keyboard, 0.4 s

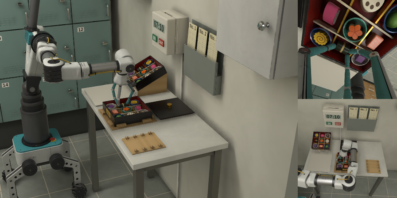R -161 1008 2067, -12 98 18, -92 -4 -39, 30, tips 0 -45 200, 8 5 200, -8 5 199. Base. Camera 1047, 0 43 90, 100 0 0

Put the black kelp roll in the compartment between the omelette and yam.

> f1 z12 thumb 0 -5 0 index 0 2 0
